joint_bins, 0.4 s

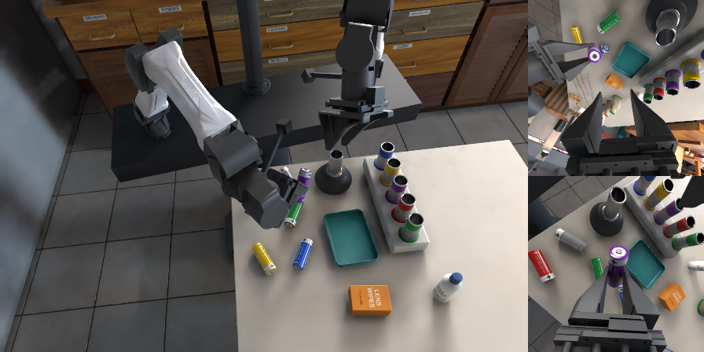R joints 25 37 74 62 57 78, 408 7 129, -13 54 -83, 79 57 25, 24. L joints 32 -1 98 49 100 58, 379 90 212, 55 -15 -82, -36 85 -39, 45. Camera 836 -123 768, -59 8 -80, 22 97 -7

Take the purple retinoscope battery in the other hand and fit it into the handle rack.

131 131 128 114 97 186 65 131 130 127 120 131 131 153
